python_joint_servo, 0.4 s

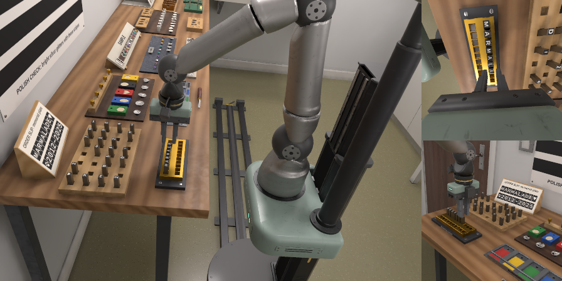R joints 15 2 11 127 -1 50 -93, 395 -28 74, 0 0 -100, 100 -1 0, 19. Torso joints 418. Base. Camera 351 772 687, -8 -79 -60, -99 1 11
arm.servo_j([0.261, 0.042, 0.189, 2.217, -0.013, 0.879, -1.627])
arm.gripper.move(0.019)
torso.move(0.418)
base.move(0.000, 0.000, 0.000)

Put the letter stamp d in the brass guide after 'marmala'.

arm.servo_j([0.214, 0.123, 0.218, 2.089, -0.036, 0.930, -1.540])
arm.gripper.move(0.023)
